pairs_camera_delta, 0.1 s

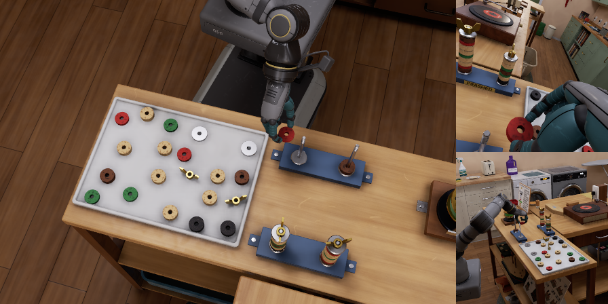R 111 -41 1074, 31 57 76, -60 74 -31, 16, tips 13 19 104, 13 58 105, 5 37 57. Base. Camera 1107, -2 -40 -92

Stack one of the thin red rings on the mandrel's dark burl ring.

position x=+56 y=+2 z=-29 rotation rx=-0.6 ry=-1.6 rz=-4.2 grip=-15 thumb thumb_x=+0 thumb_y=+6 thumb_z=-1 index index_x=+0 index_y=-5 index_z=-1 middle middle_x=+0 middle_y=+0 middle_z=+0 | base forward=+0 left=+0 turn_left=+0.0
